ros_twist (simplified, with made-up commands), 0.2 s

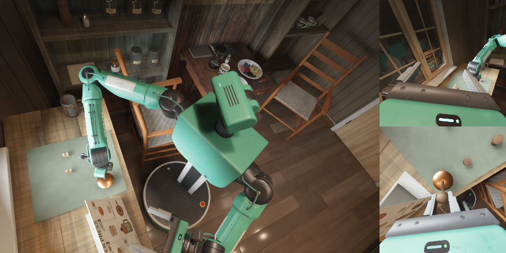R 422 -304 189, 2 1 -100, -74 -67 -2, 28. L 489 47 615, 40 -91 -7, -85 -34 -40, 110. Base. Camera 565 76 1311, -52 -22 -83, -67 70 24

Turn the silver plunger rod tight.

right_twist: {linear: {x: -0.001, y: 0.002, z: 0.001}, angular: {x: 0.04, y: 0.00, z: -1.96}}
right_gripper: {position: 0.021}
left_twist: {linear: {x: 0.000, y: 0.000, z: 0.000}, angular: {x: 0.00, y: 0.00, z: 0.00}}
left_gripper: {position: 0.110}
cmd_vel: {linear: {x: 0.000, y: 0.000}, angular: {z: 0.00}}
